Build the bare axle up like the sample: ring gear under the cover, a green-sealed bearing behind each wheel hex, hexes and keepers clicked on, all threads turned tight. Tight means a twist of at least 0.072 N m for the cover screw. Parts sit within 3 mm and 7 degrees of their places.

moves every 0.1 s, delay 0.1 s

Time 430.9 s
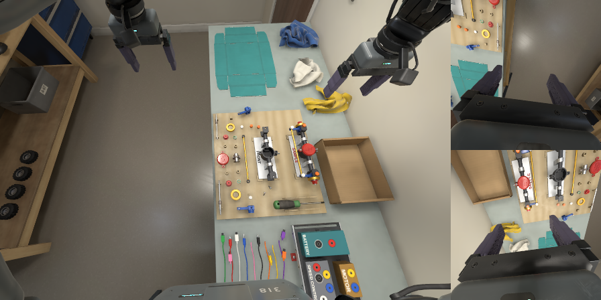C568 R584596335500600500400500494094e611519266 L451592354500600500400500494094e434523280 E497569

hold
B500501498
B501504493
B502508487
B503513480
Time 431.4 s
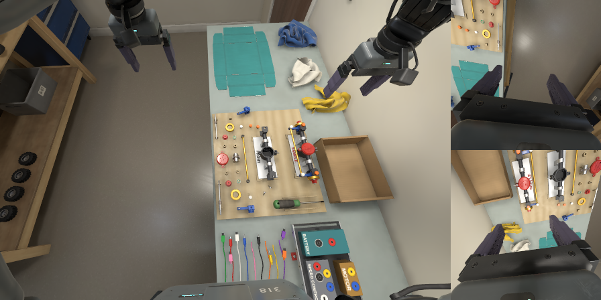C568 R584596335500600500400500494094e611519266 L451592354500600500400500494094e434523280 E497569

B505517473
B506520467
B507524461
B508527455
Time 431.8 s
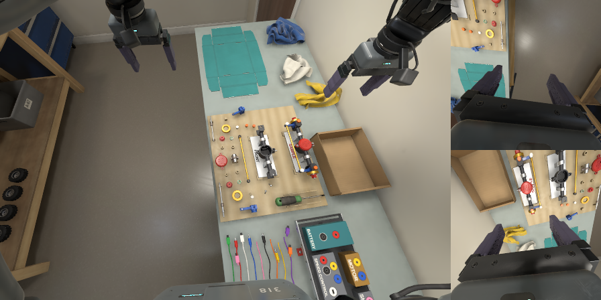C568 R584596335500600500400500494094e611519268 L451592354500600500400500494094e434523278 E497569

B509531449
B510534444
B511536439
B512539435
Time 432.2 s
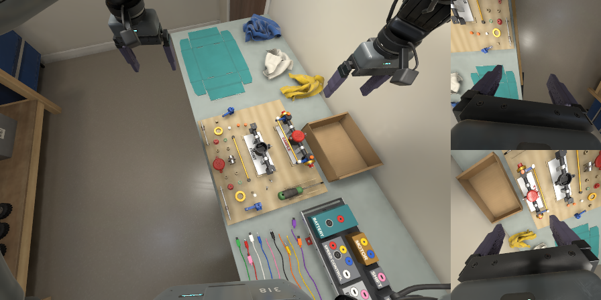C568 R584596335500600500400500494094e611519266 L451592354500600500400500494094e434523280 E497569

B512541432
B513544428
B514545425
B515547422
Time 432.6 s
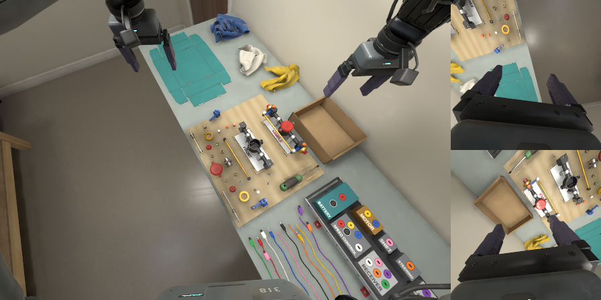C568 R584596335500600500400500494094e611519266 L451592354500600500400500494094e434523280 E497569

B516548420
B516548419
B516549419
B516549418
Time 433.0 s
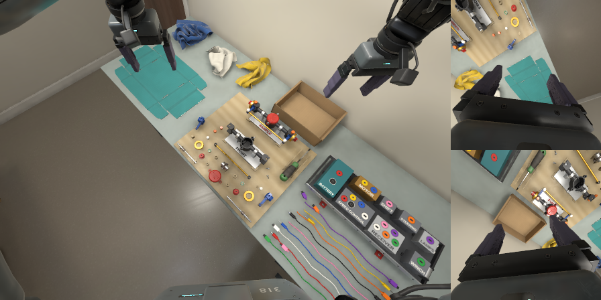C568 R584596335500600500400500494094e611519266 L451592354500600500400500494094e434523280 E497569

B516549418
B515548419
B515548420
B515547423
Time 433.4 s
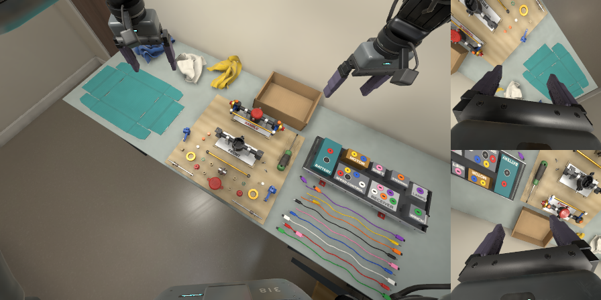C568 R584596335500600500400500494094e611519266 L451592354500600500400500494094e434523280 E497569

B514545425
B514543428
B513541431
B512539435
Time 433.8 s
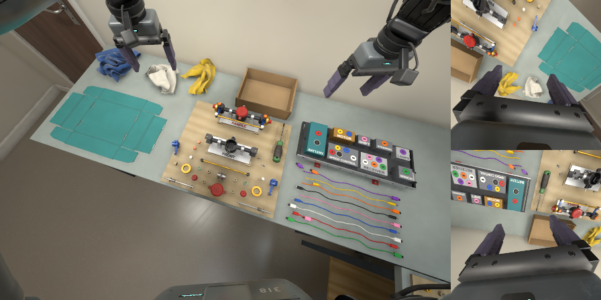C568 R584596335500600500400500494094e611519266 L451592354500600500400500494094e434523280 E497569

B511537439
B510534445
B509530450
B508527455
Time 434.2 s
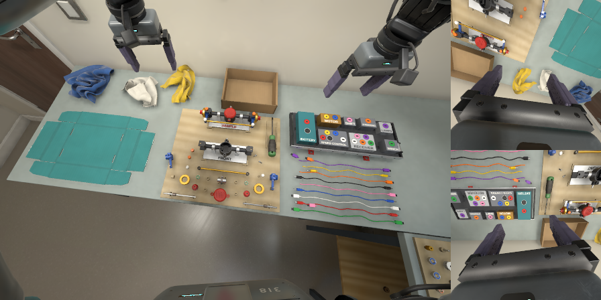C568 R584596335500600500400500494094e611519268 L451592354500600500400500494094e435523278 E497569

B506524460
B505520466
B505516473
B504513480
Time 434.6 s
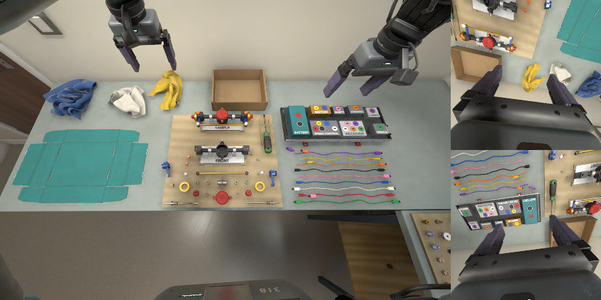C568 R584596335500600500400500494094e611519267 L451592354500600500400500494094e434523279 E497569

B502509486
B501504493
hold
hold
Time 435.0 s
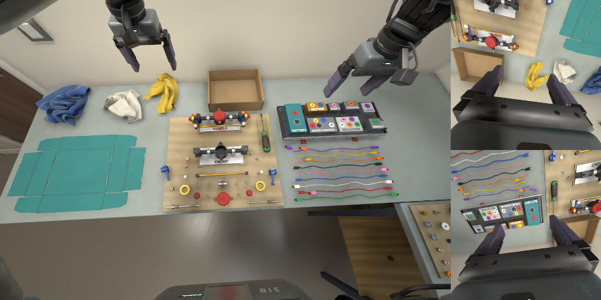C568 R584596335500600500400500494094e611519266 L451592354500600500400500494094e434523280 E497569

hold
hold
hold
R500498500 L500498500
R500491500e500491500 L500491500e500491500
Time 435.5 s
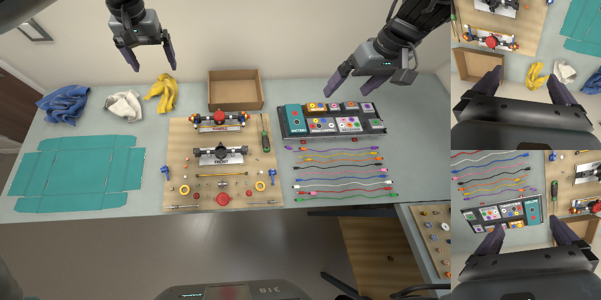C568 R584596335500600500400500494094e610519266 L451592354500600500400500494094e434522280 E497569

R500483500e500482500 L500483500e500482500
R500477501e500478500 L500477501e501478500
R500476500e499478500 L500476500e503479500
R500476500e499478499 L500476500e502479500
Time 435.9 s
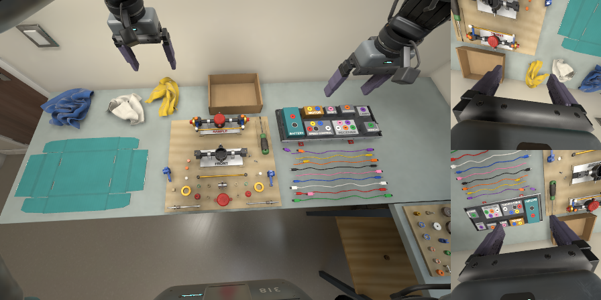C568 R584595335500600500400500494094e610518266 L451591354500600500400500494094e435522279 E497569

R500479500e500479500 L500479500e500479500
R500486500e502482501 L500485500e496481501
R500494500e502490501 Le496489501
hold
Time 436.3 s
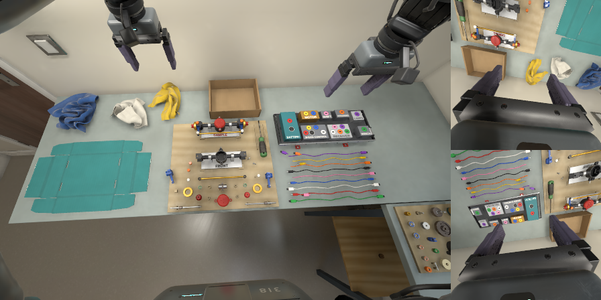C568 R584597336500600500400500494094e611519266 L451592354500600500400500494094e434523280 E497569

hold
L500498500
hold
hold
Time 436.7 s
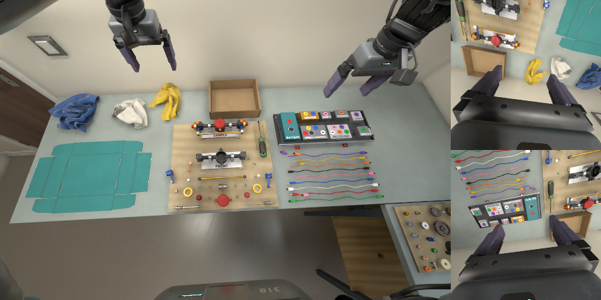C568 R584596336500600500400500494094e611519266 L451592354500600500400500494094e434523280 E497569

R501499500
R503499499
R506498499501500500500
R510497498
R513496497501500500500
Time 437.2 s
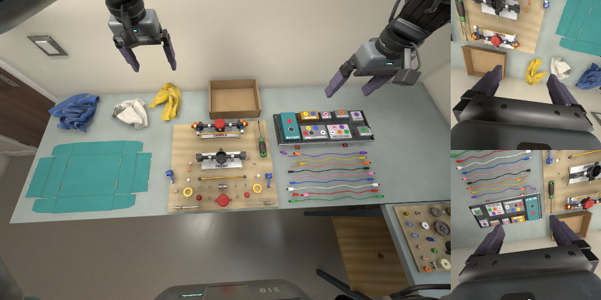C568 R586596335500600501400500494094e612519265 L451592354500600500400500494094e434522280 E497569

R516495496502501499500e507496489
R519494495502501499500e508495486
R522494494502500500500e510497484
R524494493502500500500e512498482
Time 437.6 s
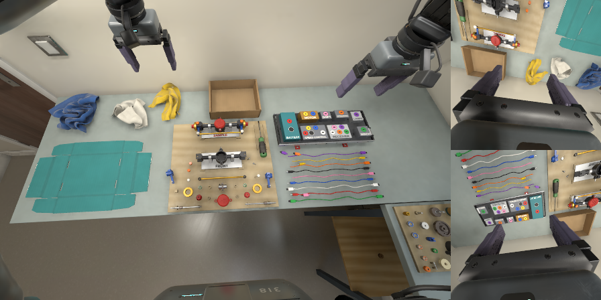C568 R593593333501600504400501495094e616517259 L451592354500600500400500494094e434523280 E497569

R526494491503500500500e513499481
R527495490503500501500e514500479
R528497487502500501500e515501478
R528498486503500501500e516502476
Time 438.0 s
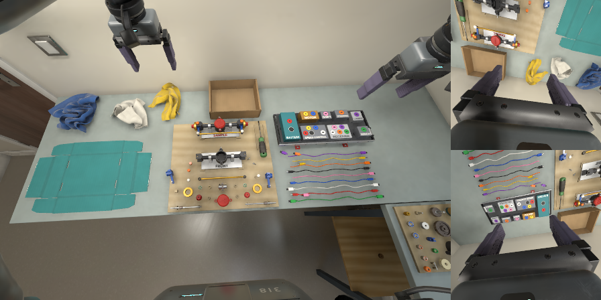C568 R604591330500600507400500495094e621517252 L451592354500600500400500494094e434522280 E497569

R528500485503499502500e517505475
R527503483503499502500e517508475
R524506482503498503500e517510474
R521509482503497504500e517512474 L500500500
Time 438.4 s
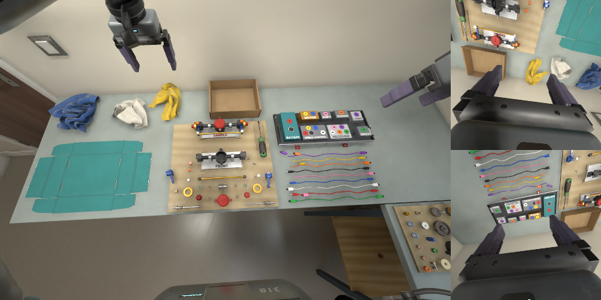C568 R617592322496599513400497493094e630521238 L451592354500600500400500494094e434523280 E497569

R518511482503497504500e517515475
R514514483503496505500e517519477
R509518484503495506500e516522479
R503521486503493506500e516524480
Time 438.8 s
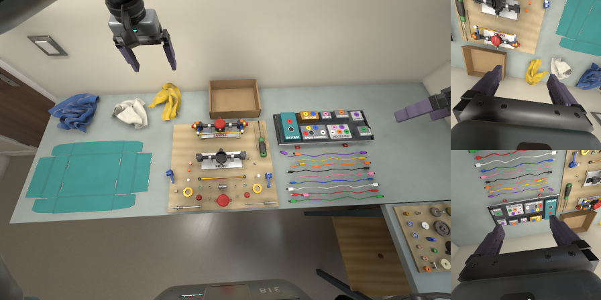C568 R624596315489598516401491488094e636526229 L451592354500600500400500494094e434522280 E497569

R497522487503492506500e515527483
R491523490504491507500e514530486
R485525493504489508500e512530490
R478524495505487508500e510531494
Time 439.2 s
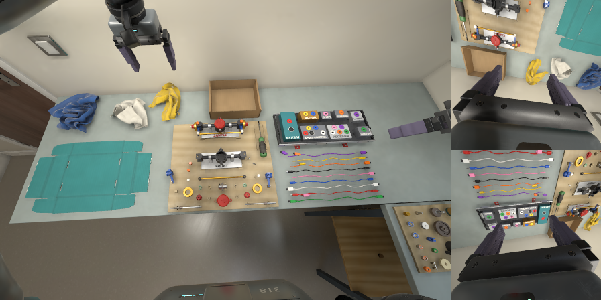C568 R622608309475595520406480473094e645542220 L451592354500600500400500494094e434522280 E497569

R472523498506486507500e509533497
R466521500506485507500e508533501
R461519502506484507500e506531506
R457517503506483506500e504531512
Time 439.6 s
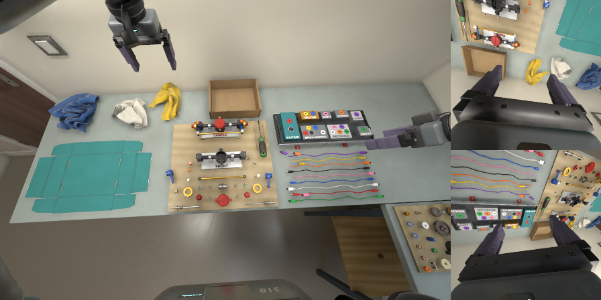C568 R609618308460589521417474451094e648557221 L451592354500600500400500494094e434522280 E497569

R455516502506482505500e502529516
R454515501506482504500e500525518
R455514500506482503500e498522520
R456513498505482502500e497519523 Le499500500
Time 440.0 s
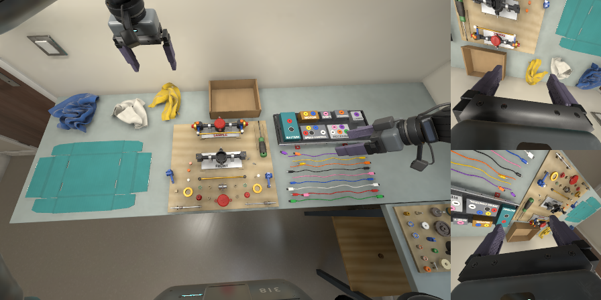C568 R588625309448584516436474428094e648568229 L451592354500600500400500494094e434522280 E497569

R457513496504482500500e495514524
R456513494504481499500e493512528
R461512492504482497500e493506527
R468512490504483496500e493502526
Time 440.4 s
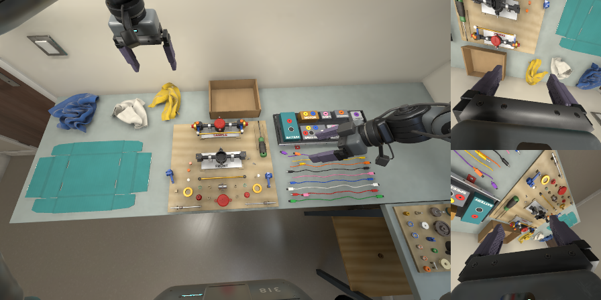C568 R570631307446584506458480411094e645573240 L451592354500600500400500494094e434523280 E497569

R471511490504483495500e491500525
R474510490503484494500e490495527
R479509490504484494500e491492525
R484508490504484493500e489490522
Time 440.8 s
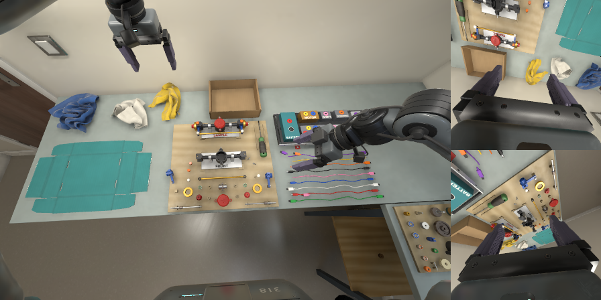C568 R557635303452588498482488402094e641571252 L451592354500600500400500494094e434522280 E497569

R488508490504485492500e490488522
R492507491504486492500e490486519
R496506491504487492500e489484516
R499506493504488491500e489483516
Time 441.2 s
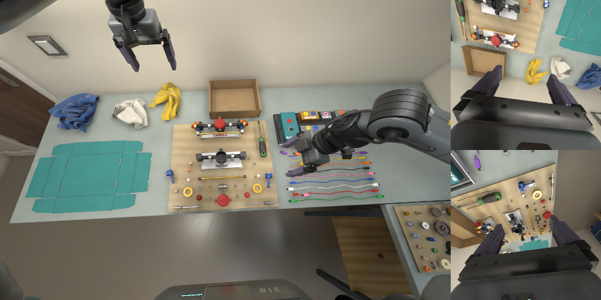C568 R553638299462593494501494400094e637567259 L451592354500600500400500494094e434523280 E497569

R502505494504488491500e490482514
R505504495504489491500e489482512
R508504496503490491500e491482510
R509503497503491492500e493483507
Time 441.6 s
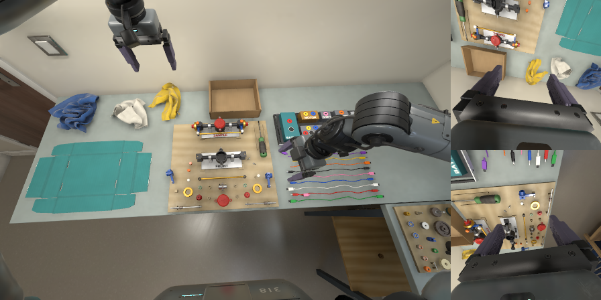C568 R554641296478598495521500402094e632557266 L451592354500600500400500494094e434523280 E497569

R510501498503493492500e493484506
R510501498502494493500e493485505
R510501499502494493500e494485504
R510500500502495494500e494487503
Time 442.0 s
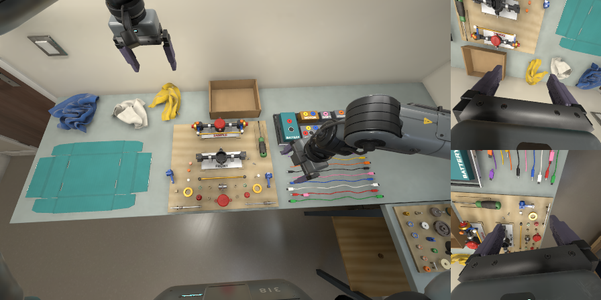C568 R558642295489599497530500405094e629552268 L451592354500600500400500494094e434523280 E497569

R509500500502496495500e494489502
R508500500502497496500e495491501
R506499499501497496500e496494502
R505499500e496494501
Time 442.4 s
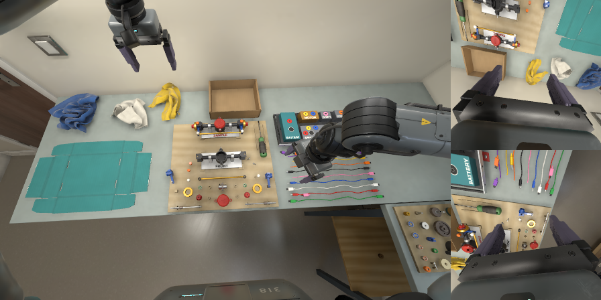C568 R562642295498600500537501407094e627547269 L451592354500600500400500494094e434523280 E497569

R503500500500499499500
hold
hold
hold
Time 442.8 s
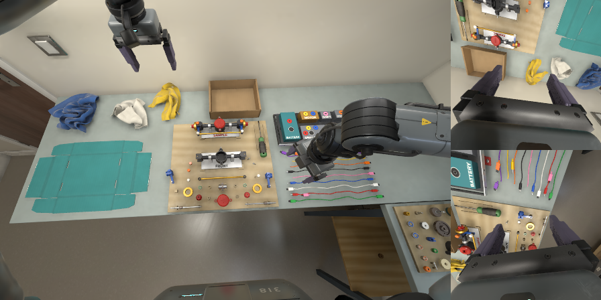C568 R563642295499600500539500408094e627546269 L451592354500600500400500494094e434523280 E497569

L497508490500509500500e483493493
L494517479500518500500e466489487
L491522470500524500500
L491525466500528500500
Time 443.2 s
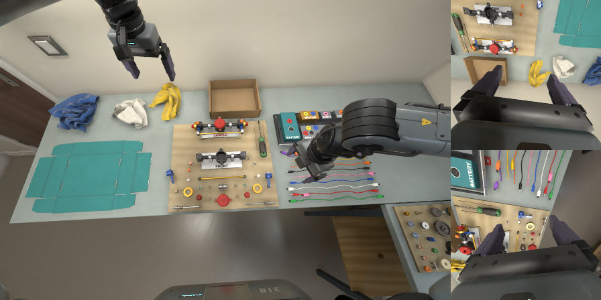C568 R563642294499600500539500408094e627546269 L449597348500600500401500513094e427520277 E497569

L490526464500530500500
L490526463500531499500
L490527464499530499500e464508487
L490527464499530500500e466513490
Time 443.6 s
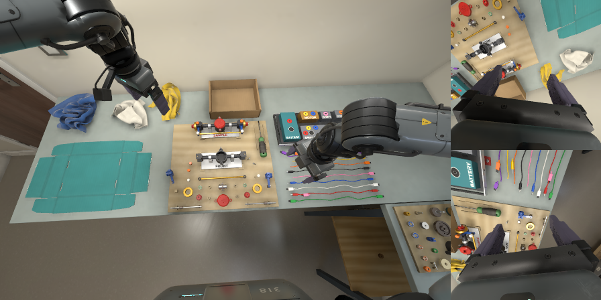C568 R563642295499600500539500408094e627546269 L444610330500600500420500561094e405520268 E497569

L490527464500530500500e467516490
L490527464500530500500e469517489
R500500500500500499500 L489527464499530500500
L489527464499530500500e475516489
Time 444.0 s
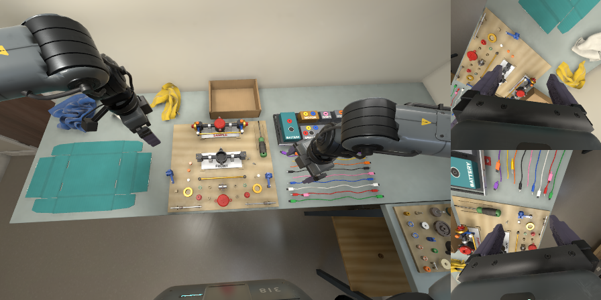C568 R563642294500600500539500408094e626545269 L440622314500600500457500590094e391527263 E497569

L490527464500530500500e474520489
L490527464500530500500e476519488
L490526464500530500500e477523488
L490525466500529500500e479523488
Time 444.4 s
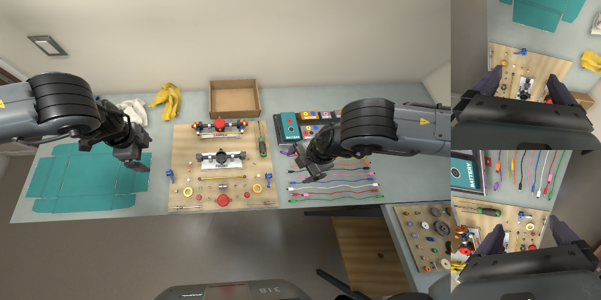C568 R563642295500600500539500408094e626545269 L435634298500600500502500600094e380537258 E497569

L492521472500524500500
L494516479500517500500
L497508489500509500500
hold
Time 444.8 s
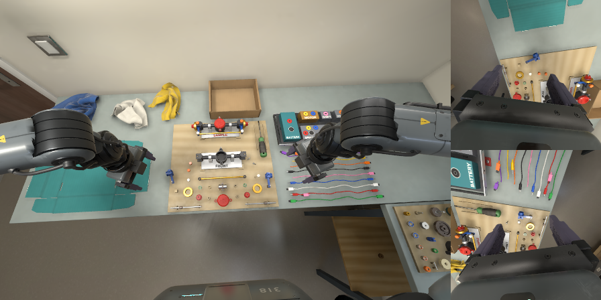C568 R563641295500600500539500408094e626545269 L433641288500600500529499596094e375541254 E497569

L500500500
hold
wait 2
E503497
E510491
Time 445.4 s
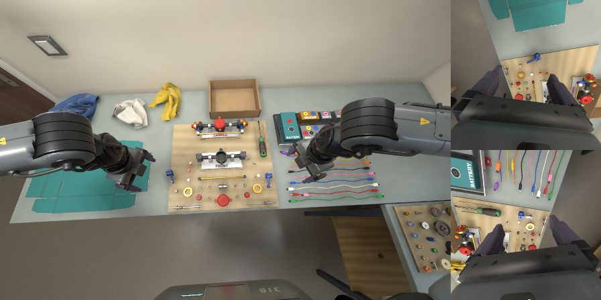C568 R563642294500600500538500408094e626545269 L433642288500600500530499596094e375542254 E497569

E515487
hold
hold
hold
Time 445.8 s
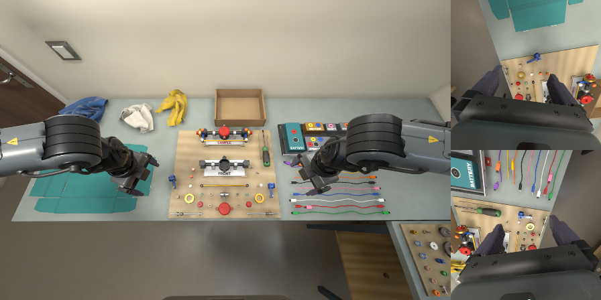C566 R566642291500600500534500406094e627546262 L435642291500600500534499594094e375542260 E500566

hold
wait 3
L515501499500508500460
L531503497500516501460
L542508496500521501460e536492534
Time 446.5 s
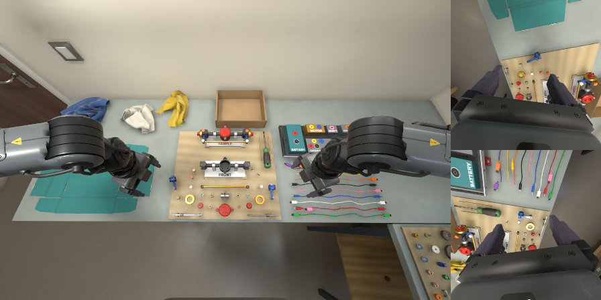C565 R566642290500600500534500406094e627546261 L440642291500600500542500591094e381541266 E500566

L547514495499524500500e543496537
L549518494499526500460e546503537
L549520494500526499460e548506533
L548522495500526499468
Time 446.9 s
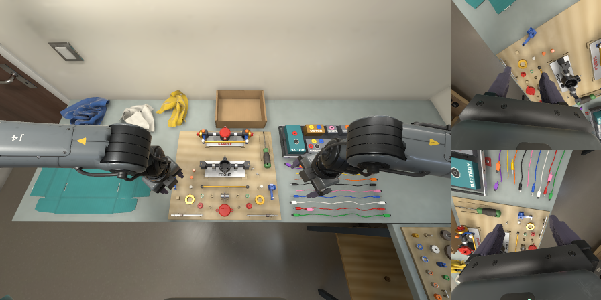C565 R566642290500600500534500406094e627546261 L461649288499600500573501569054e402541282 E500566

L547523496500526500500
L546524495500525500500
L545525495500525499500
L543527495500525499500e550518513
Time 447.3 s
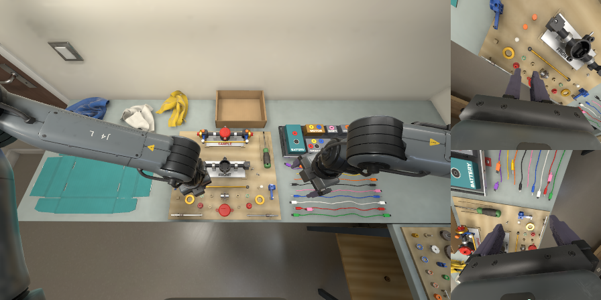C565 R566642290500600500534500406094e627546261 L479658286499600500592501539022e419546291 E500566

L541528496501525500500e550517509
L533525497501521500500e541517505
L523520497500515500500
L511511499500508500500
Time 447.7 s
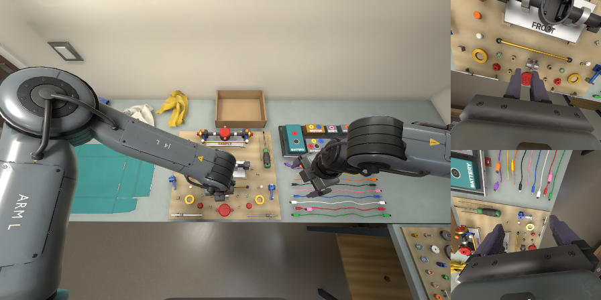C565 R566642290500600500534499406094e627546261 L498671284499600500600501501022e443556295 E500566

L503504500
hold
hold
hold
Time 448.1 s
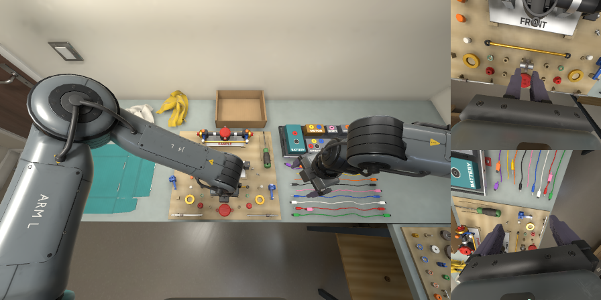C565 R566642290500600500534500406094e627546261 L500673284499600500600501496022e444556295 E500566

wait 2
L500513500500498499500
L501526499500497498500
L501527498500498498500
L500520500
